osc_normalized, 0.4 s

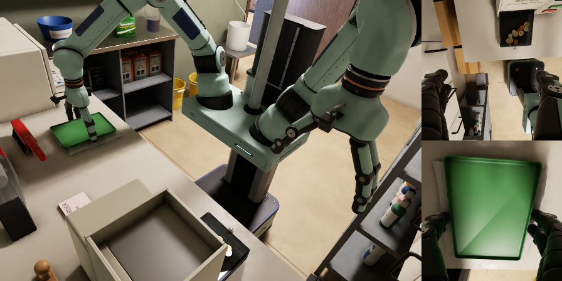R 613 -337 33, 0 0 -100, -4 -100 0, 145, tips 0 -87 176, 15 80 178, -15 80 178. L 490 478 363, 0 0 -100, 0 -100 0, 152, tips 0 92 177, 15 -91 178, -15 -91 178. Camera 929 565 706, -61 -50 -62, -70 70 12

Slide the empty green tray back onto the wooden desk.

[0.001, 0.000, -0.047, 0.000, 0.000, 0.000, -0.70, 0.000, 0.012, 0.003, 0.000, 0.000, 0.000, 0.000, 0.000, 0.000, 0.000, 0.000, 0.000, 0.000, 0.000, 0.000, -1.00, 0.000, 0.000, 0.000, 0.000, 0.000, 0.000, 0.000, 0.000, 0.000]
